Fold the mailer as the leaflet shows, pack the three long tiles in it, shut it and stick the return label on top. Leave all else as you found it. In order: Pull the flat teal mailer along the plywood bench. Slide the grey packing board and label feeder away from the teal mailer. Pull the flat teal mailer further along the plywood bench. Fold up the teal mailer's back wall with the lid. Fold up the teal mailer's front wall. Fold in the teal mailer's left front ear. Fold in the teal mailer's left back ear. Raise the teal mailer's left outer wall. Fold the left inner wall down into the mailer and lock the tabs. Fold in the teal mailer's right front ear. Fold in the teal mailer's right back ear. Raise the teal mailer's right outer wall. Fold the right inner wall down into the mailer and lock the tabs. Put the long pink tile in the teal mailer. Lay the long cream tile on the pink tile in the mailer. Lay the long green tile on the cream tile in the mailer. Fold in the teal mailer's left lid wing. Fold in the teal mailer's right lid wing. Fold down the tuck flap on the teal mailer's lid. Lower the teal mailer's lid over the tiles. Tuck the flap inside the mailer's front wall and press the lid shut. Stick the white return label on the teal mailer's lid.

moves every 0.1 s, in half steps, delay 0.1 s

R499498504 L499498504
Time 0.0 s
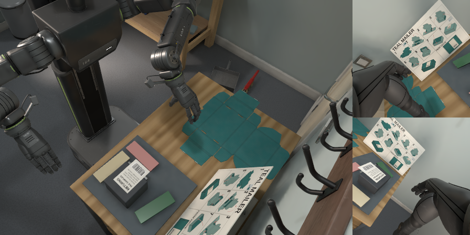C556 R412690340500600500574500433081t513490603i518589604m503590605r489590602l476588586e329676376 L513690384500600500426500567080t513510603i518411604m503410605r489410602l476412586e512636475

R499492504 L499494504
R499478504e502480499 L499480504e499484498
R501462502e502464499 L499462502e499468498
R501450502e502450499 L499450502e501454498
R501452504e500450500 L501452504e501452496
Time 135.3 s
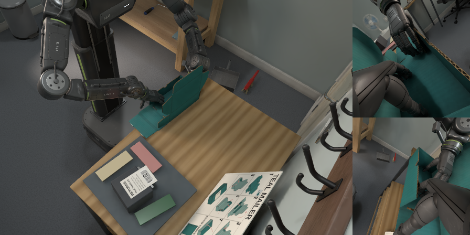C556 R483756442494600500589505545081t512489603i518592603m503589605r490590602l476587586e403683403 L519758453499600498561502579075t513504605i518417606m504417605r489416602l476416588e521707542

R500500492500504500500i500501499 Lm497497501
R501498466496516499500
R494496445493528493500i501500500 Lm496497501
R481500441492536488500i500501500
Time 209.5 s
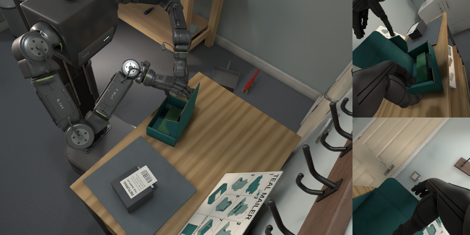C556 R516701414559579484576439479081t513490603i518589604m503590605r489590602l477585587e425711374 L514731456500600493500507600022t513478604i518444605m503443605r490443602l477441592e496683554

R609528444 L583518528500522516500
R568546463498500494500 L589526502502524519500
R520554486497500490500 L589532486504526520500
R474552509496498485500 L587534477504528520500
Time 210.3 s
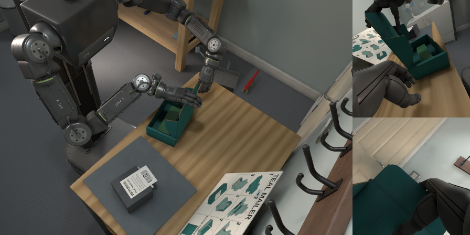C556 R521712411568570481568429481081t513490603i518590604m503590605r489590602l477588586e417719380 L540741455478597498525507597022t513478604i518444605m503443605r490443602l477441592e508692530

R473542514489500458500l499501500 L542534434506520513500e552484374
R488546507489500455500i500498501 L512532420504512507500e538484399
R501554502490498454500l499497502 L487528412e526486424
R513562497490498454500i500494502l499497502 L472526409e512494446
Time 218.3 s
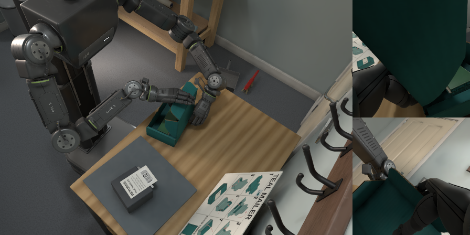C556 R516715413561579498579439499081t513490603i518589604m503590605r489590602l477588586e413713368 L530752420472596502533507594022t513478604i518444605m503443605r490443602l477441592e513693500

R497528497502490550500
R470522511501496546500
R443512526500498541500
R424506537499500540500
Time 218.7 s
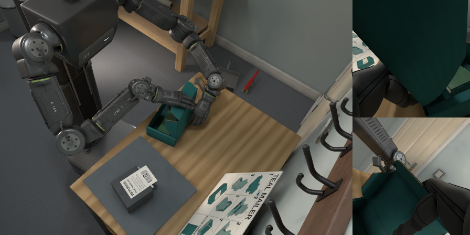C556 R513719414540592501592460502081t513490603i518589604m503590605r489590602l477588586e419708364 L530752420472596502533507594022t513478604i518444605m503443605r490443602l477441592e513693500

R415506541499500542500e519490498
R419510543500498544500e546446470
R425516541500498547500e576384438
R430530534497498547500e583362434
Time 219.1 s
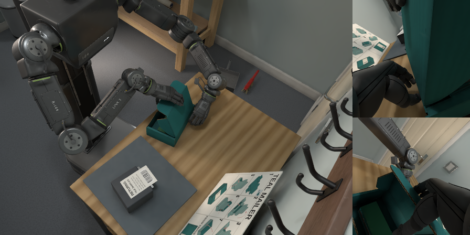C556 R501720420519598502598481503081t513490603i517590604m503590605r489590602l477588586e424702361 L530752420472596502533507594022t513478604i518444605m503443605r490443602l477441592e513693500

R432540527497500544500i501498501e573374453
R449536516498502533500e548414476
R468522508498502520500i501497501
R484510503
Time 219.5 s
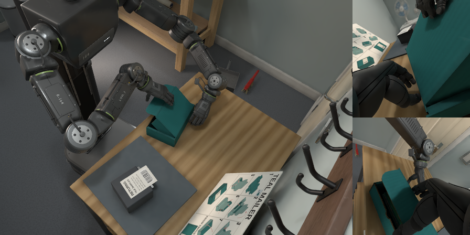C556 R492725424500600500600500502081t513489603i518592603m503590605r489590602l477588586e434686355 L530752421472596502533507594022t513478604i518444605m503443605r490443602l477441592e514693501

hold
Ri499495502
hold
Ri499494502
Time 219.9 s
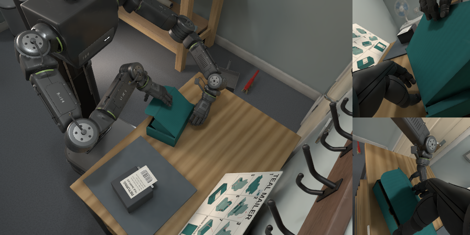C556 R491726424499600500600501502081t513489603i518591604m503590605r489590602l477588586e434685355 L530752421472596502533507594022t513478604i518444605m503443605r490443602l477441592e513693501

Rt499502501i499492503m500498500r500498500l500499501
R500500500
R503502500t500504501i500494502m500498500r500497500e506488498
R503502500t500503501i500496501m500497500r500497500l500498501e510480497
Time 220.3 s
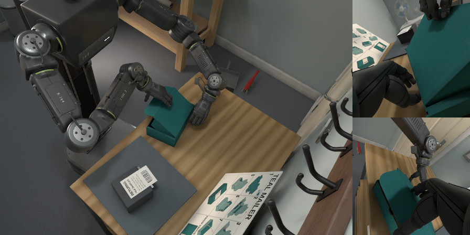C556 R492726424499600500600501502081t513491604i518587605m503588605r489588602l477587586e434685355 L530752421472596502533507594022t513478604i518444605m503443605r490443602l477441592e513693501

R504502499t500504500i500499500l500499500e512476495
R504504499t500506501i500499500m500499500r500495500l500496502e512476495
R504504499501500502500t500509502i500499501m500499501e512476498
R504504499t500508501i500498500m500498500r500496500l500497502e512476498
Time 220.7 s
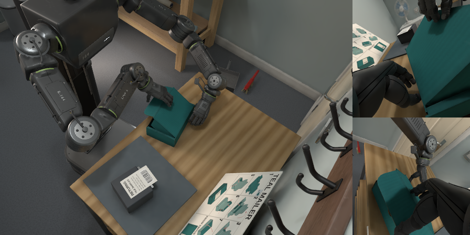C556 R492727424499600500600501502074t513498605i518583606m503586605r489583602l477583588e436681355 L530752421472596502533507594022t513478604i518444605m503443605r490443602l477441592e513693500

R504504499t500506501l500498501e512476498
R506504501t500504500m500498500e513478500
R506504501t500505500i500497501m500498500r500498500l500498501e513478500
R507504499498500501500t500506500i500496501m500497500e513478500
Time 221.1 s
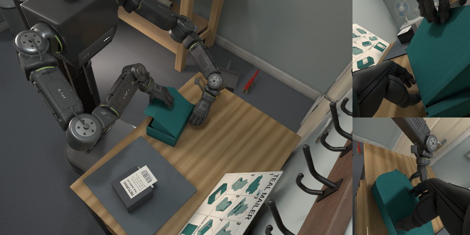C556 R494727424498600500600502502065t513505606i518582606m503583605r489581602l477581589e438678354 L530752420472596502533507594022t513478604i518444605m503443605r490443602l477441592e513693500

R506504501t500506500i500495501m500497500r500498500l500498501e511482501
R503510497498500488500t500506499i500495500m500497500r500498500e497496497
R499516498501500473500t500507499i500495500m500497500r500498500l500498501e480518491
R497520497501500460500t500508499i500494500m500496500r500497500l500498501
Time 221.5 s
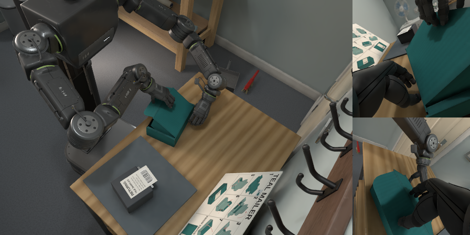C556 R495728424503600500600497502055t513511605i518577606m503580605r489578602l477579590e438676354 L530752421472596502533507594022t513478604i518444605m503443605r490443602l477441592e513693500

R499522496502498455500t500508499i500494500m500494500r500495500l500495501
R505516496501498458500t500502499i500496499r500493500l500494501
R512512495502500462500t500502499i500497499m500496500r500493500l500494501
R515506496502500467500t500503499i500497499m500496500r500494500l500496500
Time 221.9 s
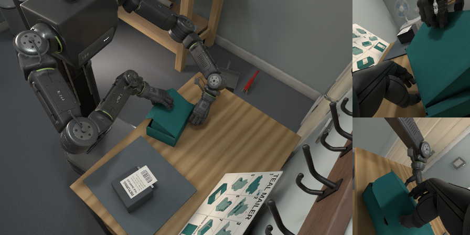C556 R496731423524597501597476503048t513512605i518571606m503574605r490571602l477572592e433683353 L530752420472596502533507594022t513478604i518444605m503443605r490443602l477441592e513693500

R516502494501500473500l500497500
R516500494500500474500
R513500497499500477500
Rt500499500i500498500m500497500r500501500l500501500
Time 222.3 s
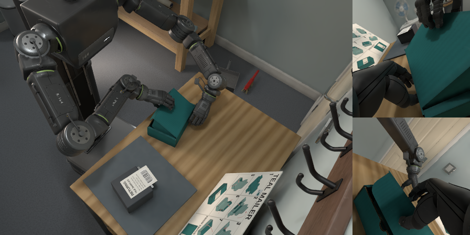C556 R499731422537593501593463503047t513511604i518570605m503571605r490568602l477569592e430686353 L530752420472596502533507594022t512478604i518444605m503443605r490443602l477441592e514693500

Li500499501
hold
hold
hold
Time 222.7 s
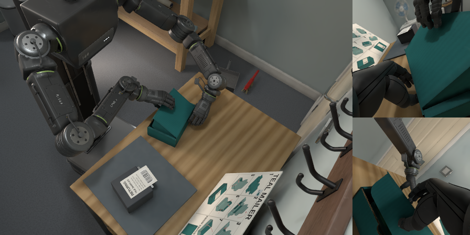C556 R499731422540592501591460503047t513508604i518568605m503568605r490569602l477570592e429687353 L530752420472596502533507594022t512478604i517444606m503443605r490443602l477441592e514693500

R498498501500500500500t500503501
Rt500504501
hold
R500500500t500505500
Rt500505500 Lt501500500i501499499
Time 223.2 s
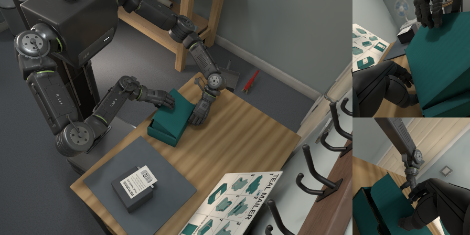C556 R499731423540592501592460503047t513508605i518568605m503568605r490569602l477570592e429687353 L530752420472596502533507594022t512478604i517444606m503443605r490443602l477441592e514693500

hold
R503502497499500496500t500506500
R507504496501502492500t500501500i500498500m500497500r500497500l500497500
R507508496501502486500t500508499i500496500m500498500r500494500l500494500
R506512501500502482500
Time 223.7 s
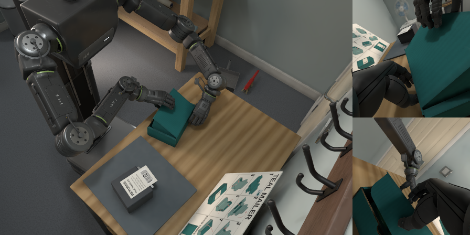C556 R500731422542591501591458502046t513507605i518566605m504566605r490566602l477568592e428688353 L530752420472596502533507594022t513478604i518443605m503443605r490443602l477441592e514693500

hold
R501506502500500490500t501507500 Li500500501
hold
Rt501503500i500501500r500503500l500503500
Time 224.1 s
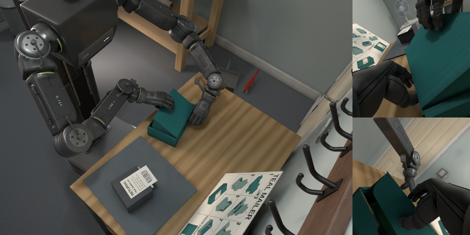C556 R500732422547588501588453502042t512511604i518564605m504566605r490563602l477565592e427691354 L530752420472596502533507594022t513478604i518444605m503443605r490443602l477441592e514693500

hold
Rt500504500 Li500499500
Ri500501500
Rt500505500
R502504499500500497500i500501500r500501500l500501500
R501516502501502494500
R498528504499502493500t500504500i500502500m500501500r500502500l500502500
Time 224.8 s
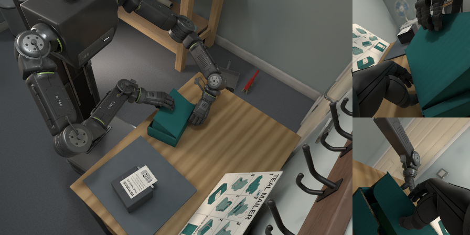C556 R500733422548588501588452502043t513511604i518566605m504566605r489566602l477568592e426691354 L530752420472596502533507594022t513478604i517443605m503443605r490443602l477441592e514693500

R497534505498502501500
R495530504499502514500t499504500i500501500r500500501l501500500e511500507
R497520503500500528500i500499500l500499500e528478503
R498512501500500538500t499503500i500499500m500501500r500501500l500501500e537466501 Li501499500
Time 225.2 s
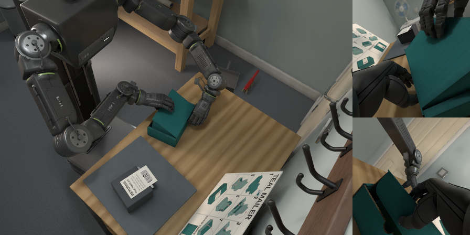C556 R500737423546589500589454501044t513511605i518568605m504567605r489567602l477569592e427693355 L530752420472596502533507594022t513478604i517443605m503443605r490443602l477441592e513693500

R500506500499500540500i500499500
R497504500499500537500t498502500i500502500m500503500r500504500l500503500
R496504501499500530500m500503500r500503500l500503500
R494506499499500527500t497501500i500503501m500505500r500504500l500504500
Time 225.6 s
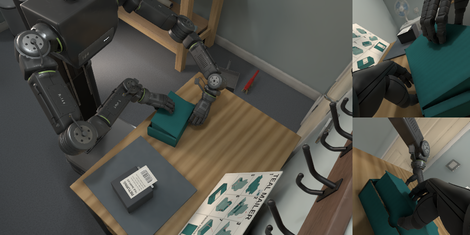C556 R499738423528596501596472501049t514509605i518570605m503570605r489570602l477571592e432688355 L530752420472596502533507594022t513478604i518443605m503443605r490443602l477441592e514693500

R494506499499500524500t498499500i500504501m500505500r500503500l501501500
R492506499498500523500m500503500l500502500
R493508501498500523500t499495500i499504500m500502500r500504500l501501500
R493508501499500524500t501494499i499504499m500502500r500504500l500503499
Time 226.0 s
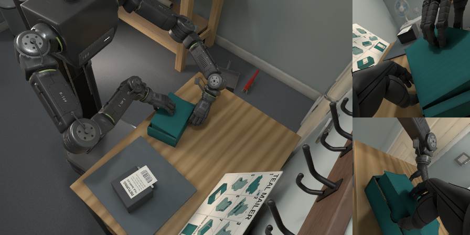C556 R498740423516599500599484501054t512508605i518575606m503574605r489573602l477575592e435686356 L530752420472596502533507594022t513478604i518443605m503443605r490443602l477441592e514693500

R493512501500500526500t501493500i499505499m500503500r500505500l500504499 Li500500501
R491514502500500526500m500503500r500503500
R493516501501500520500i501500500m500503500
R496516501500500513500
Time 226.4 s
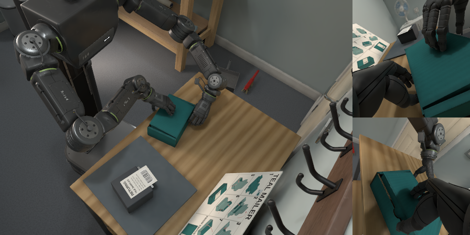C556 R497741423503600500600497501066t512501605i517580605m504578605r489578602l477577591e437684357 L530752420472596502533507594022t513478604i518443606m503443605r490443602l477441592e514693501

hold
Ri500499500
Rm500499501 Li500500499
hold
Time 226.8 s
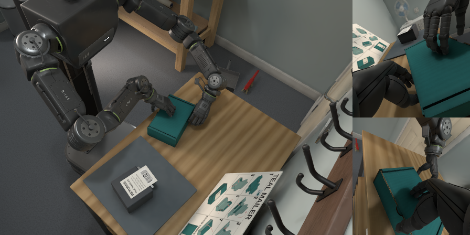C556 R496743423499600500600501501066t513500605i518578605m503579605r489578602l477578591e437684357 L530752420472596502533507594022t513478604i518443606m503443605r490443602l477441592e514693501

hold
Rm500498501
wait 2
R497472500m500498500e509478495 L509454508500500497500t500497500i500502500m500503500r500503500l500504500
R496444495500498503500t500501500i500496500m500497500r500498500l500497501 L519414520501498494500t500495500i500504500m500505500r500505500l500505500
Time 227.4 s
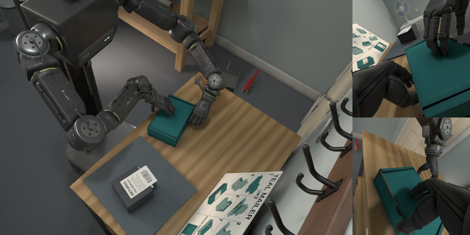C556 R496743423499600500600501501065t513500605i518578605m503579606r489578602l477578591e438684357 L530752420472596502533507594022t513478604i518443605m503443605r490443602l477441592e514693501

R495418468499494508500t500506499i500494500m500495499r500496500l500495501 L522388552497496484500l500505500
R490408438499486514500t500508499i500494500m500495499r500496500l500495501 L513392585496492473500t500496500i500504500m500505500r500505500l500505500
R490404412498480523500t500503500i500495500m500495500r500496500l500498500 L499402612495490463500t500496500i500504500m500505500r500505500l500505500
R489406398498474525500t500501500i500498500m500499500r500495500l499501499 L490416620497488458500t500496500i500504500m500505500r500505500l500505500
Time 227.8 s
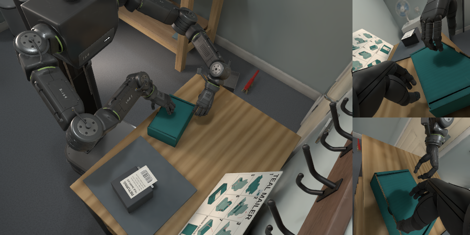C556 R496732418495600499600505505053t513507604i518572605m503573605r489574602l478570593e435673351 L534736428481598501531505595012t513473604i518448605m503449605r490449602l477447592e516686517

R488414388496470529500t500512500i500492500m500496500l499502499 L488440593497492468500t500496500i500505500m500505500r500505500l500505500
R489428380495468532500t500502500i500499500m500498500r500499500l499504498 L490466554498496481500t500496500i500505500m500505500r500505500l500505500
R488450372494468534500t500510499i500495500m500496500r500499500l499503498 Lt500496500i500505500m500505500r500505500l500505500
R488470365492466535500t500496500i500503500m500500501 Lt500495500i500505500m500504500r500504500
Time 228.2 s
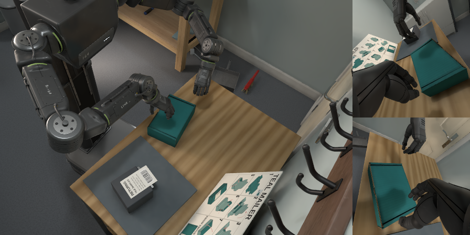C556 R493719401479598495596521520044t513512605i518567605m504570605r489571602l478569593e427660343 L533727442498600498527502596001t513468605i518454605m503455605r490455602l477454592e513680532

R488488362491466536500e476466486 Lt500497500i500503500m500501500
R485500362488464536500m500501500e485470491 Lt500494498i500503499m500502499
R484506363485464535500e497466497 Lt500491497i499505498m500503499e503494497
R484510363485464533500e505462503 Le503494497
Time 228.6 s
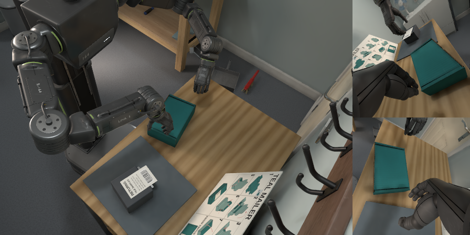C556 R491717379463592485585540535048t513509605i518569605m504570606r489570602l477569593e423655341 L533727442498600498528502596000t513465604i518456606m503458605r490458602l477456592e513680533

R484510363483466530500e514452507 Lt500496499i500503499m500501500
R483518366483468527500e522460511
R486538382483472524500
R489558405484476521500 Lm500501499
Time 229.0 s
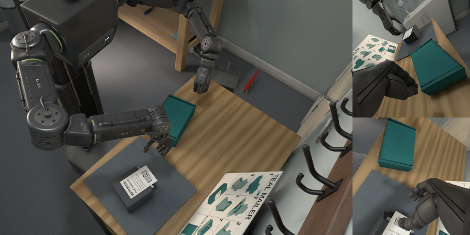C556 R489720358453583470570556545048t513509605i518570605m504570605r489570602l477569593e425649342 L533727442498600498528502596000t512464604i518456606m503458605r490458602l477456592e514679533

R490552438 Li499504499
R495534468491490508500
R495514488
hold
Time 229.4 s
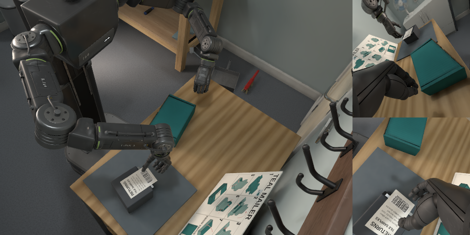C556 R488726347449577462561564547048t513509605i518570605m504570605r489570602l477569593e428651343 L533727442498600498528502596000t512464604i518456606m503458605r490458602l477456592e514679533

hold
hold
hold
hold
hold
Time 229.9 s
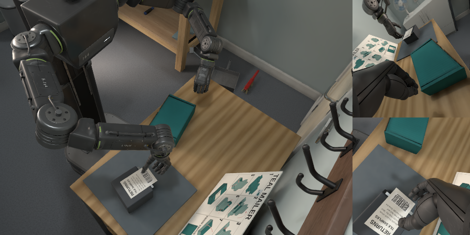C556 R487727347449577460561564547048t513509605i518570605m504570605r489570602l477569593e428652343 L533727442498600498528502596000t512464604i518456606m503458605r490458602l477456592e514679533

R496498501
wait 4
R496522501
R496546501
R496560501
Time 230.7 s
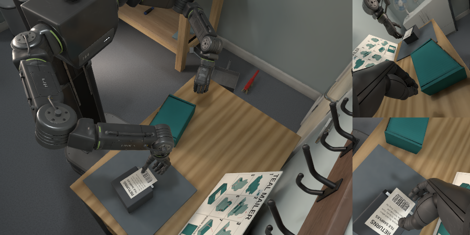C556 R487728347449577460561564547048t513509605i518570605m504570605r489570602l477569593e428653343 L533727442498600498528502596000t512464604i518456606m503458605r490458602l477456592e514679533

R496560501
R496550501
R496538501e511518507
R497522500
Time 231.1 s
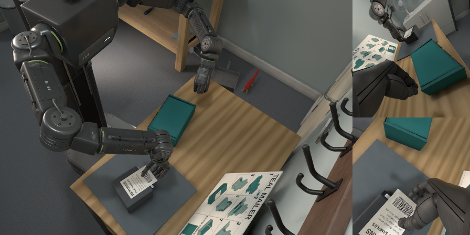C556 R487737347449577461561564547048t513509605i518570605m504570605r489570602l477569593e429658344 L533727442498600498528502596000t512464604i518456606m503458605r490458602l477456592e514679533

hold
hold
Rt500503500i500497500m500497500r500497500l499504499
Rt500505500i500495500m500495500r500495500l499502499 Li500503499
